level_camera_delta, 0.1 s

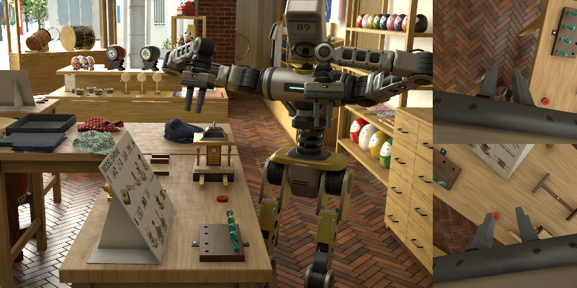R -73 312 1718, -16 97 -20, -79 0 61, 36. L 322 312 1510, -1 97 -26, -100 0 4, 24. Base. Camera 640, 0 24 97, 100 -2 0

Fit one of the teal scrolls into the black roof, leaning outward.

R502502494500503500500 L500500500 B500500500
